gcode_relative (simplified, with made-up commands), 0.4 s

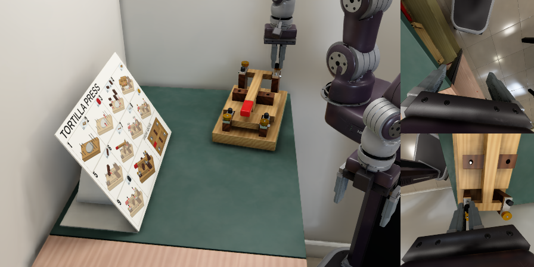R -7 -457 1025, 1 0 -100, 60 -80 0, 13. L 349 14 954, 0 0 -100, 0 100 0, 94. Base. Camera 1078 224 1602, -60 -57 -56, -68 73 -1

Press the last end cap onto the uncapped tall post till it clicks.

T1 G91 G1 X0.2 Y0.3 Z-16.1 A0.0 B0.0 C0.0 S0.0
